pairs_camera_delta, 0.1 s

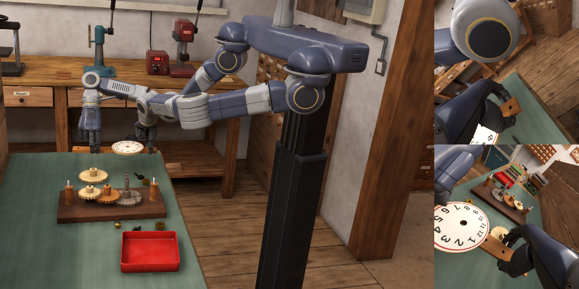R -438 10 1672, -9 92 38, 19 39 -90, 31, tips 16 23 124, 24 69 126, 6 70 125, -10 42 56, -22 42 51. L -247 11 1713, -8 92 37, 19 38 -90, 31, tips 15 -23 125, 24 -69 125, 7 -69 126, -10 -42 56, -22 -41 51. Base. Camera 777, 9 -92 -38

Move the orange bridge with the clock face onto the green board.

R: position x=-7 y=+14 z=+36 rotation rx=-0.1 ry=+0.2 rz=+0.0 grip=-15 thumb thumb_x=+1 thumb_y=+15 thumb_z=-3 index index_x=-1 index_y=-10 index_z=-2 middle middle_x=+0 middle_y=-6 middle_z=-2 ring ring_x=+0 ring_y=+0 ring_z=+0 little little_x=+0 little_y=+0 little_z=+0 | L: position x=-7 y=+16 z=+35 rotation rx=+0.1 ry=+0.3 rz=+0.4 grip=-15 thumb thumb_x=+1 thumb_y=-15 thumb_z=-4 index index_x=-1 index_y=+8 index_z=-2 middle middle_x=-1 middle_y=+9 middle_z=-3 ring ring_x=+0 ring_y=+1 ring_z=+0 little little_x=+1 little_y=+1 little_z=+0 | base forward=+0 left=+0 turn_left=+0.0
